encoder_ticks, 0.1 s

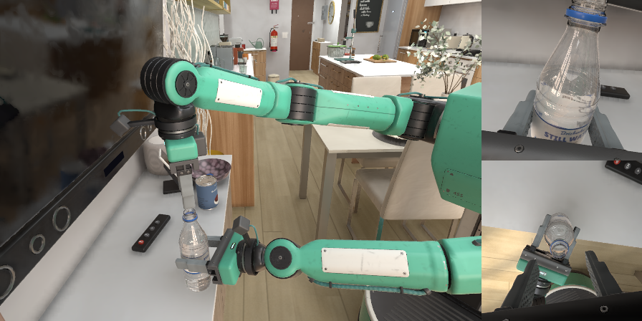R joints 102 24 -79 36 83 -109 31, 787 -342 929, -1 -1 -100, -33 -95 2, 58. L joints 80 -20 -98 32 -137 -1 -134, 794 -349 777, 58 -80 -17, -81 -59 0, 57. Torso joints 387. Camera 968 92 1214, -53 -73 -44, -80 60 -3
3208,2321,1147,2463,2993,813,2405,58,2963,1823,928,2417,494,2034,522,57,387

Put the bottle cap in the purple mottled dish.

3208,2322,1147,2465,2991,814,2405,58,2964,1823,925,2417,494,2035,522,51,387
